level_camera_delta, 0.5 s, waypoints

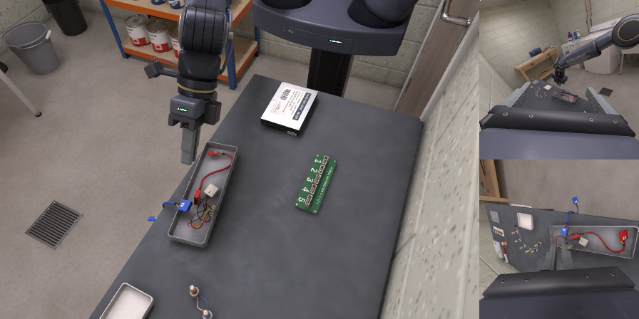R -127 503 375, -22 85 -48, 22 52 82, 9. L 223 240 626, -88 17 -43, -33 43 84, 110. Camera 1469, -5 81 58, 100 6 0

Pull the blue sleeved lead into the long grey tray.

R452577499493495495508 L499500500500500500500
